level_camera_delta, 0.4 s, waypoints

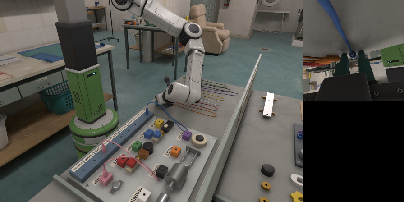R 39 516 873, -31 64 70, -91 0 -41, 22. Base. Camera 535, 0 50 86, 100 1 0

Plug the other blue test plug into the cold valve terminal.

R499502500500500500478 B500500500
